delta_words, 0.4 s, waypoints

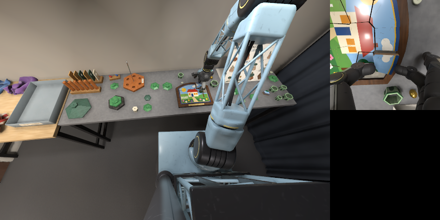R 306 759 632, 2 100 3, -2 -3 100, 41, tips 0 -33 159, 30 98 176, 0 31 161, -30 94 176. Base. Head -2 63. Camera 804, 0 89 45, 100 0 0

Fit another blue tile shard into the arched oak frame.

R left 2 down 9 tipaway 0 close 15t500504498i500501499m500493497r500503499 E501500
